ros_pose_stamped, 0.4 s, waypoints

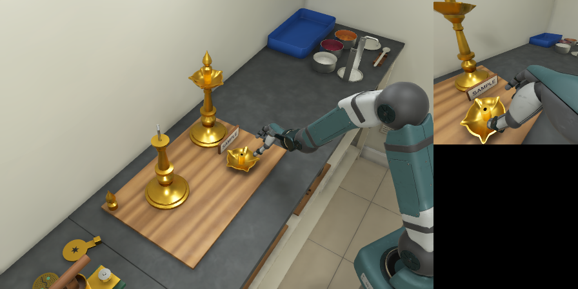R 142 -582 116, 52 -38 -77, -59 -81 0, 48, tips 15 4 125, 15 90 126, 7 44 74. Base. Camera 685 193 1045, -32 -63 -71, -89 45 0
pose: {position: {x: 0.1420, y: -0.5816, z: 0.1160}, orientation: {x: 0.893, y: -0.291, z: 0.326, w: 0.104}}
gripper: {position: 0.0477}
thumb: {thumb_x: 0.0150, thumb_y: 0.0041, thumb_z: 0.1245}
index: {index_x: 0.0155, index_y: 0.0898, index_z: 0.1255}
middle: {middle_x: 0.0065, middle_y: 0.0438, middle_z: 0.0742}
base: {forward: 0.0000, left: 0.0000, turn_left: 0.000}

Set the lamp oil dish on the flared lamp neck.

pose: {position: {x: 0.1365, y: -0.5821, z: 0.1122}, orientation: {x: 0.893, y: -0.294, z: 0.324, w: 0.105}}
gripper: {position: 0.0474}
thumb: {thumb_x: 0.0152, thumb_y: 0.0044, thumb_z: 0.1245}
index: {index_x: 0.0155, index_y: 0.0899, index_z: 0.1255}
middle: {middle_x: 0.0065, middle_y: 0.0432, middle_z: 0.0736}
